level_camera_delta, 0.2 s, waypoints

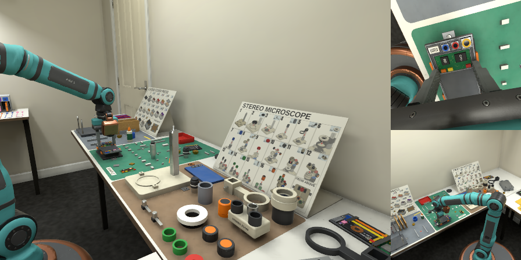R -429 351 1145, -1 100 0, 83 1 55, 59. Base. Camera 1182, 0 24 97, 100 0 0

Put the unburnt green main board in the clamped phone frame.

R525485504500501500500 B500500500
